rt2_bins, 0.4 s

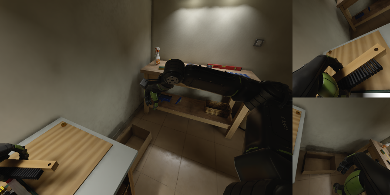R 467 -284 262, -1 0 -100, 100 0 -1, 30, tips 15 24 124, 24 69 125, 6 69 125, -10 40 66, -21 39 59. L 504 259 165, 0 0 -100, -85 53 0, 46, tips 15 -16 124, 24 -77 125, 7 -77 125, -10 -42 56, -22 -42 51. Base. Camera 100 -44 586, 73 -42 -54, -50 -87 0

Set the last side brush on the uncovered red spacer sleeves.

0 128 128 128 128 128 128 175 128 128 128 128 128 128 128 128 128 128 128 128 128 128 128 95 148 119 128 127 58 171 128 128 128 128 128 128 128 128 128 128 128 128 128 128 128 128 128 128
